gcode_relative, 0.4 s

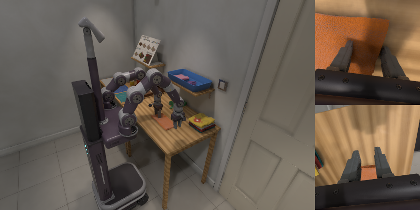R 433 -260 138, 7 4 -100, -100 0 -7, 30. L 490 98 15, -2 -7 -100, 10 99 -7, 58. Base. Camera -300 -1074 951, 48 72 -50, 84 -55 2

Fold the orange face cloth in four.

T2 G91 G1 X-0.1 Y-2.1 Z-0.9 A-0.1 B-0.3 C0.1 S49.5
